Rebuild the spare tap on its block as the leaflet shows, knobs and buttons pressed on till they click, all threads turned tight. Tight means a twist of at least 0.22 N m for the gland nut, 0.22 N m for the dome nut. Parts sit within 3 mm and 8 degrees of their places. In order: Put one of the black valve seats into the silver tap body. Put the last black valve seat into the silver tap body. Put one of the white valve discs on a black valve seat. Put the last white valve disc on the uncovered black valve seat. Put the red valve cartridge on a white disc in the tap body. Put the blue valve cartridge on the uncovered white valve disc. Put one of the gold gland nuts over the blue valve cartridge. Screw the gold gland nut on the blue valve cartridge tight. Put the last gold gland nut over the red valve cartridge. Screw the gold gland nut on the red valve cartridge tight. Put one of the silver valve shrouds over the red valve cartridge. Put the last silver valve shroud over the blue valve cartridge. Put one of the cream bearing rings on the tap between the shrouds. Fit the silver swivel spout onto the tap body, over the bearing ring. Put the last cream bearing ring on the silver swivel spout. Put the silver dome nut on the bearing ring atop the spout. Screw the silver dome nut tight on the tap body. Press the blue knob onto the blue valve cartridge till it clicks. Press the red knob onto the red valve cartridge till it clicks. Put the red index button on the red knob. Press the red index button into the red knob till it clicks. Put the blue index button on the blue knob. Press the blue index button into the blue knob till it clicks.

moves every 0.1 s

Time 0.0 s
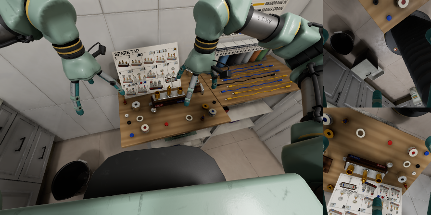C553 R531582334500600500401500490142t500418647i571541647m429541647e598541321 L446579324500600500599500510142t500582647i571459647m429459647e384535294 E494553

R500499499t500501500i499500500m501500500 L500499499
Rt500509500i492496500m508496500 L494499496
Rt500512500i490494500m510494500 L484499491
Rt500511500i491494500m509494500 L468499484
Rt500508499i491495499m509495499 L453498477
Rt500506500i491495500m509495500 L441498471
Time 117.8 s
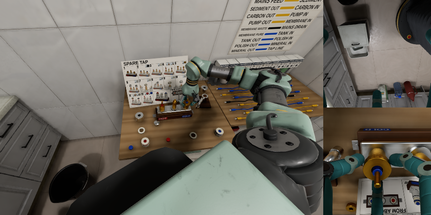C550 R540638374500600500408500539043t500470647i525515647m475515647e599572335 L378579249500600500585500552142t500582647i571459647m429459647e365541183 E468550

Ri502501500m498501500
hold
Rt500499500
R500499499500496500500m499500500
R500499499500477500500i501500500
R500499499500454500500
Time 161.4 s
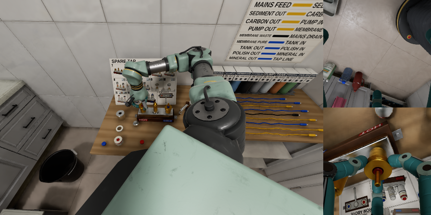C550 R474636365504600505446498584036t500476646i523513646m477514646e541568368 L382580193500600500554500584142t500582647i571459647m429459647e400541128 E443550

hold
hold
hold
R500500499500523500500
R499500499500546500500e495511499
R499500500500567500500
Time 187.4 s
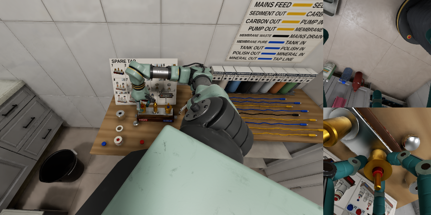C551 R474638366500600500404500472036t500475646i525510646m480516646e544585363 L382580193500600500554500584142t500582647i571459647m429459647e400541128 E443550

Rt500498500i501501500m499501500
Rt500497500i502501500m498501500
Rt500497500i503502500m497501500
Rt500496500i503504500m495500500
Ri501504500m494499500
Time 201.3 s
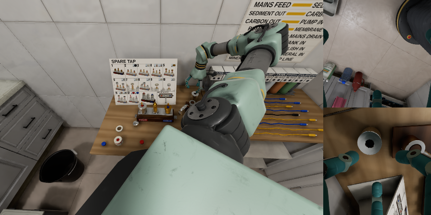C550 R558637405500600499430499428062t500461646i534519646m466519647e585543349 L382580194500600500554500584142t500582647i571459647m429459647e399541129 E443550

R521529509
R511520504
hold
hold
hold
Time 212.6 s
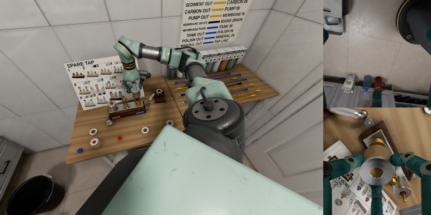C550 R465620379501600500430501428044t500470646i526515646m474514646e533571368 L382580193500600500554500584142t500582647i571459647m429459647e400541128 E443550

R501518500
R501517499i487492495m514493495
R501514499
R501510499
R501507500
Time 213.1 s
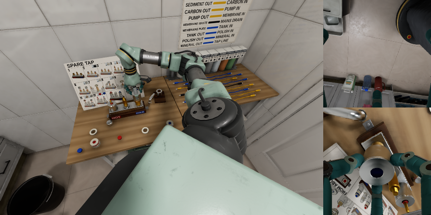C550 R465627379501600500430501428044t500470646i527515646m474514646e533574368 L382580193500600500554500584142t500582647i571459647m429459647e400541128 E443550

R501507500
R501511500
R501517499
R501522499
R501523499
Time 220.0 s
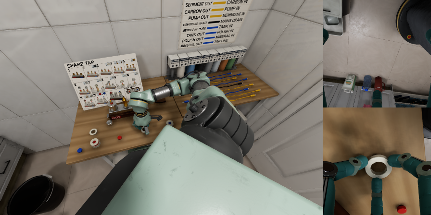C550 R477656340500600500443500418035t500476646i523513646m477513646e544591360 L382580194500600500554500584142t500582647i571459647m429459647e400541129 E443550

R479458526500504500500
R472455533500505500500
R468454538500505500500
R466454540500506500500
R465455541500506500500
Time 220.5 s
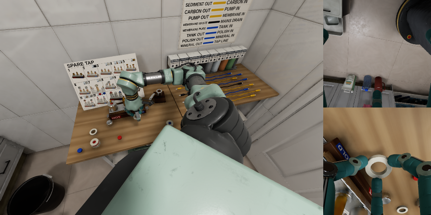C550 R466639353500600500438500422035t500476646i523513646m477513646e536584364 L382580194500600500554500584142t500582647i571459647m429459647e400541129 E443550

R464456541500506500500
R465457541500505500500
R466460540500505500500
R469465537500504500500
R472472533500504500500
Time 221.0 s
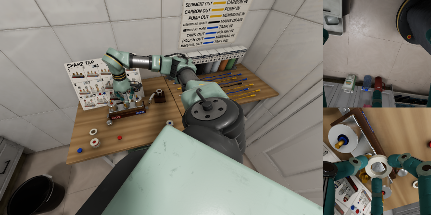C550 R453625368500600499432500426035t500476646i523513646m477513646e524576367 L382580193500600500554500584142t500582647i571459647m429459647e400541128 E443550

R478481527
R483490520501503501500
R490496512
hold
hold
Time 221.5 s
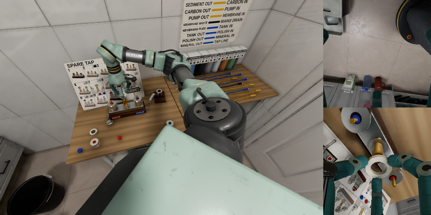C550 R447621375500600500430500428035t500476646i523513646m477513646e517573367 L382580193500600500554500584142t500582647i571459647m429459647e400541128 E443550

R501499501
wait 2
Rm508497498
hold
R501502499
R500505499
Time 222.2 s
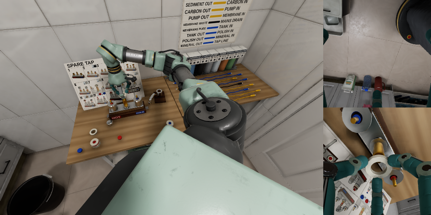C550 R447622375500600500430500428035t500476646i523513646m477513647e517573367 L382580193500600500554500584142t500582647i571459647m429459647e400541128 E443550

R500509499e497502499
R500513499e498500500
R501515499e498503499
R501516500
R501513500
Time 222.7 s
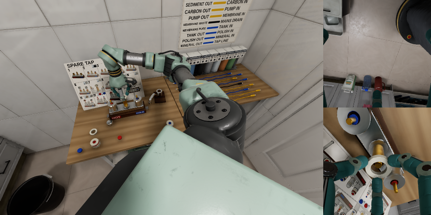C550 R447627375500600500430500428035t500476646i523513646m477513647e517574367 L382580193500600500554500584142t500582647i571459647m429459647e400541128 E443550

R501510500
R501507500
R501507499
R501510499
R501515499
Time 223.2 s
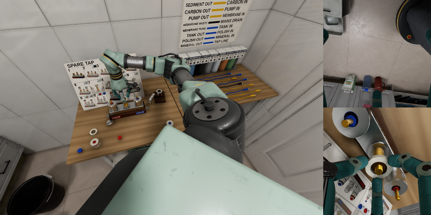C550 R447631375500600500430500428035t500476646i523513646m477513647e517576367 L382580193500600500554500584142t500582647i571459647m429459647e400541128 E443550

R501520500
R501522500
R501523499
R501522499
R501518499
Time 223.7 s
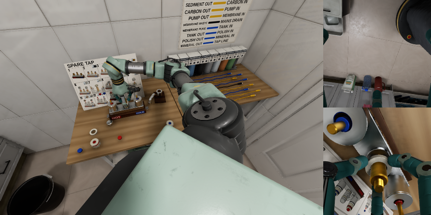C550 R447639375500600500430500428035t500476646i523513646m477513647e517581365 L382580193500600500554500584142t500582647i571459647m429459647e400541128 E443550

R501513500
hold
R501503500
hold
hold
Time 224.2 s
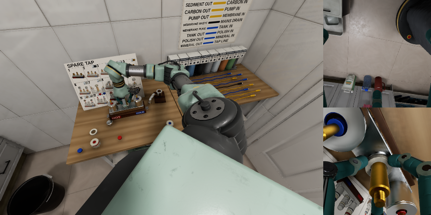C550 R447643375500600500430500428035t500476646i523513646m477513647e517583365 L382580193500600500554500584142t500582647i571459647m429459647e400541128 E443550

hold
Rt500503499i494498498m506497497
Rt500501500i498499500m502499500
Rt500499500i501500500m499500500
Rt500498500i502501500m498501500
Rt500497500i503502500m497502500
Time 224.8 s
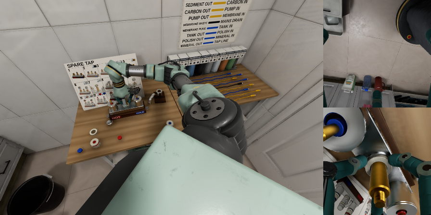C550 R447643375500600500430500428038t500474646i524513647m476514647e517583365 L382580193500600500554500584142t500582647i571459647m429459647e400541128 E443550

Rt500496500i503502500m497502500
Rt500496500i502501500
Rt500497500i501501500
Rt500498500
hold
Rt500499500
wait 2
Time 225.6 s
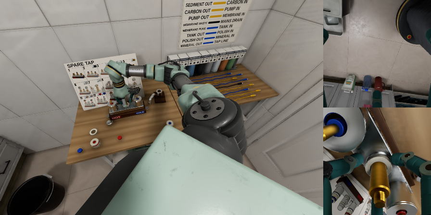C550 R447643375500600500430500428046t500469647i527515647m473516647e517583365 L382580193500600500554500584142t500582647i571459647m429459647e400541128 E443550

R501487499
R501474499500499500500
R502455500500497500500
R505443503500495500500t500496500i503502500m497502500
R518443512500493500500
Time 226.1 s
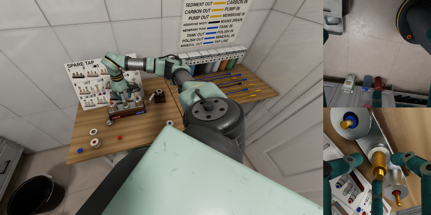C550 R447631375500600500433500426050t500467647i528516647m472516647e517577366 L382580193500600500554500584142t500582647i571459647m429459647e400541128 E443550

R532451523500492500500t500497500
R548471534500491500500
R557489540499491500500
R562505544499491500500
R563515545500491500500
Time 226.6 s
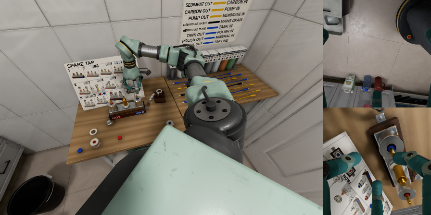C550 R465623389500600500441499419054t500465647i530517647m470517647e531568369 L382580193500600500554500584142t500582647i571459647m429459647e400541128 E443550

R562520545500491500500
R561524544500491500500
R560527542500491500500
R558530540500492500500
R552532536501492500500
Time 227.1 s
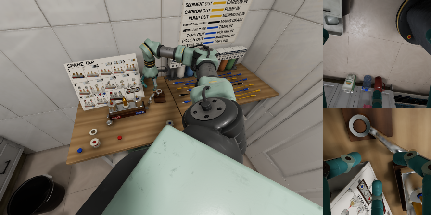C550 R488633405500600499451499413054t500465647i530517647m470517647e546567367 L382580193500600500554500584142t500582647i571459647m429459647e400541128 E443550

R543532530501493500500
R531530522501494500500
R521526514
R511518507
R505510502501499500500
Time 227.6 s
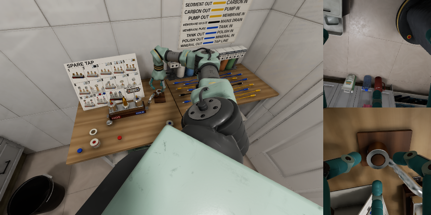C551 R498644412500600499457499410054t500465647i530517647m470517647e549570366 L382580193500600500554500584142t500582647i571459647m429459647e400541128 E443550

hold
hold
hold
hold
R500506498
R499514496500501499500
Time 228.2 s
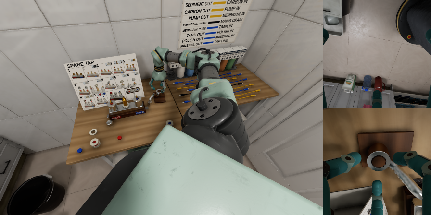C550 R498645413500600500457500410054t500465647i530517647m470517647e549570366 L382580194500600500554500584142t500582647i571459647m429459647e400541128 E443550

R499521496
R499523497
R500521498
R501517499
R501510499
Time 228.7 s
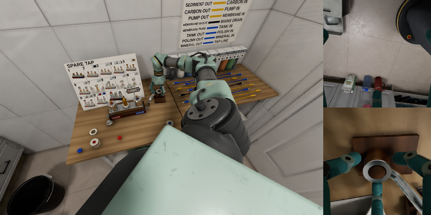C551 R498653412501600500456500410054t500465647i530517647m470517647e547574365 L382580193500600500554500584142t500582647i571459647m429459647e400541128 E443550

hold
hold
Rt500504500i496498500m504497500
Rt500505500i496497500m505497500
Rt500505500i496497500m505497500
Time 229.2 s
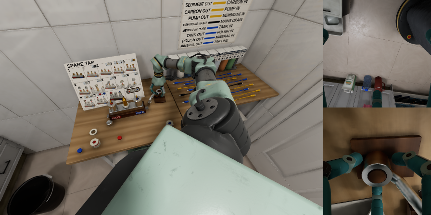C550 R498655412501600500456500410048t500468647i528516647m472516647e547575365 L382580193500600500554500584142t500582647i571459647m429459647e400541128 E443550

Rt500505500i496497500m505497500
Rt500505500i495498500m505497500
Rt500505500i495498500m505497500
Rt500499500i495498500m501500500
Rt500507497i491495496m510494495
Rt500515494i483490491m519489490
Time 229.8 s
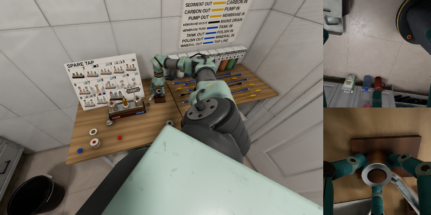C550 R498654412501600500457500410037t500473646i522513647m477513647e547575365 L382580193500600500554500584142t500582647i571459647m429459647e400541128 E443550

Ri483490491m520489490
Rm518490492
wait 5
R500497499
hold
hold
hold
R500489499
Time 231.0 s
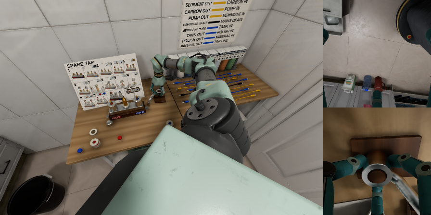C551 R497654412501600500456500410036t500474646i522513646m478513647e547575365 L382580193500600500554500584142t500582647i571459647m429459647e400541128 E443550

R500478499
R501462499500495501500
R499449497499490501500
R489442490499485501500t500516494i482488491m520487490
R475442480499481500500t500517493i480487489m522486488
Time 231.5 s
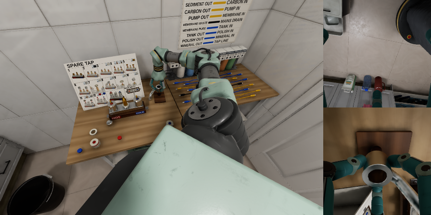C551 R497642411500600500463500407036t500474646i522513646m478513647e549569366 L382580193500600500554500584142t500582647i571459647m429459647e400541128 E443550

R461449470499479500500t500519492i477486487m524485486
R452457463499478500500
R446465459499478500500
R443470457499478500500
R441474455498478500500
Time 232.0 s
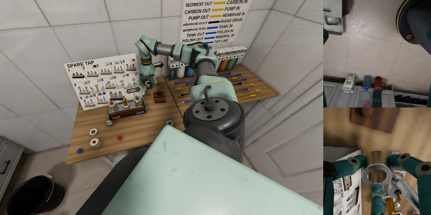C551 R479626399500600499491499400035t500474646i522513646m478513647e543565368 L382580194500600500554500584142t500582647i571459647m429459647e400541128 E443550

R441477455498478500500
R441479455499479500500
R443481456499479500500
R447484459499481500500
R454488464498483500500
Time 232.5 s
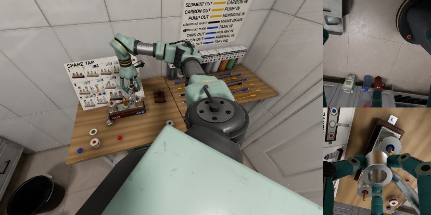C551 R457619382501600498519498402035t500474646i522513646m478513647e526565369 L382580193500600500554500584142t500582647i571459647m429459647e400541128 E443550

R463495472499486500500
R474501479499489500500
R484502487
hold
R498500497
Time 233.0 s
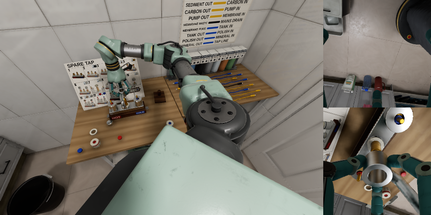C550 R447618375501600497532497405035t500474646i522513646m478513647e516565369 L382580193500600500554500584142t500582647i571459647m429459647e400541128 E443550

hold
hold
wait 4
R502499500
hold
hold
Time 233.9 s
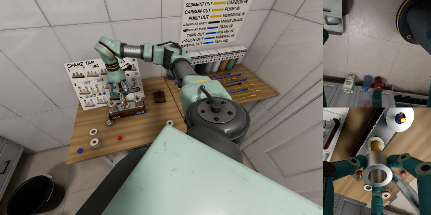C550 R446619375501600497533497405035t500474646i522513646m478513647e516565369 L382580193500600500554500584142t500582647i571459647m429459647e400541128 E443550

R501501499499500500500
R501504499498500500500
R501509499i478485487m523485487
R501512499
R501514499
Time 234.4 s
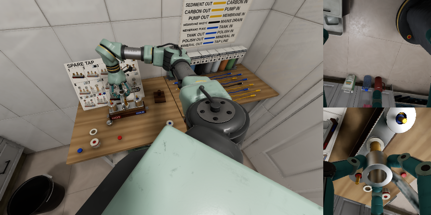C550 R446622374501600496533496406035t500474646i522512646m478513647e516567368 L382580193500600500554500584142t500582647i571459647m429459647e400541128 E443550

R501515499499500500500
R501512499
R501509499
R501506499
R501506499
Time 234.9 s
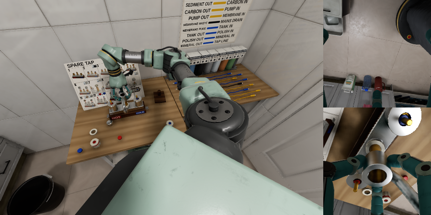C550 R446627374501600495533495406035t500474646i522512646m478513647e516569368 L382580193500600500554500584142t500582647i571459647m429459647e400541128 E443550

R501509500
R501513500
R501516500
R501518499
R501518499
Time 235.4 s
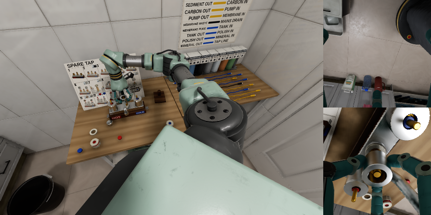C550 R446633374501600495533495406035t500474646i522512646m478513647e516572367 L382580193500600500554500584142t500582647i571459647m429459647e400541128 E443550

R501517499
R501515499
R501511499
hold
hold
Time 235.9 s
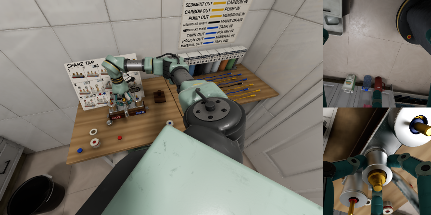C550 R446638374501600495533495406035t500474646i522512646m478513647e516575367 L382580193500600500554500584142t500582647i571459647m429459647e400541128 E443550

hold
Rm522484487
hold
hold
Rt500510497i488492495m512492495
Rt500501500i500499500m501500500
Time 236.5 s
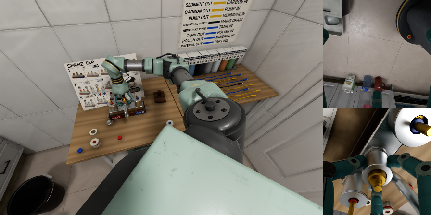C550 R446638374501600495533495406036t500473646i522512646m478512647e516576367 L382580193500600500554500584142t500582647i571459647m429459647e400541128 E443550

Rt500499500i501501500m499501500
R501499500t500497500i502501500m498501500
Rt500496499i503501499m497501499
Ri503502500m497502500
Rt500498500i503502500m497502500
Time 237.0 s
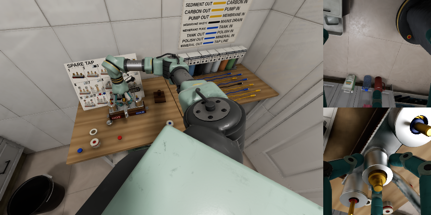C550 R446638374501600495533495406044t500469646i526514646m474514647e515575367 L382580193500600500554500584142t500582647i571459647m429459647e400541128 E443550

hold
hold
Ri501501500
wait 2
R501488499
R501476499
R498459497501500500500
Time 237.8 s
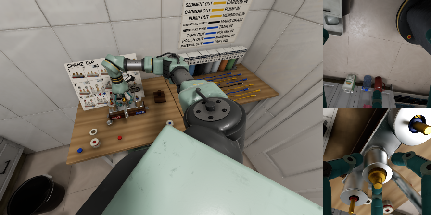C550 R446636374501600495533495406048t500468646i528516647m472516647e516574367 L382580193500600500554500584142t500582647i571459647m429459647e400541128 E443550

R493450492t500498500i501501500m498501500
R479454480501500500500
R465467468501500500500
R453486458501500500500
R447501454
